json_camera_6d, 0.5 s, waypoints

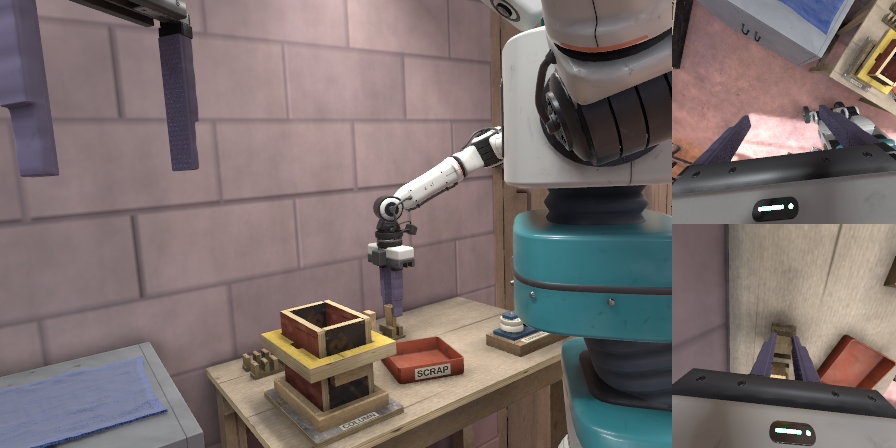R 143 217 1139, 6 99 12, 53 7 -85, 28. L -167 -52 355, 6 99 12, 37 -14 92, 128. Base. Camera 431, -6 -99 -12
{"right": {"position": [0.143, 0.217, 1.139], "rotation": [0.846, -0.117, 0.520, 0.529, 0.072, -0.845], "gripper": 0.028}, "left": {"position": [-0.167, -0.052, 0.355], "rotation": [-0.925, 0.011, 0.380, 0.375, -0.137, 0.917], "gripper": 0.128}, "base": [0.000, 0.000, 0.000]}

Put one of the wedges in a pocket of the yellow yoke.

{"right": {"position": [0.140, 0.172, 1.134], "rotation": [0.847, -0.121, 0.518, 0.528, 0.073, -0.846], "gripper": 0.000}, "left": {"position": [-0.168, -0.052, 0.356], "rotation": [-0.925, 0.011, 0.380, 0.375, -0.137, 0.917], "gripper": 0.128}, "base": [0.000, 0.000, 0.000]}
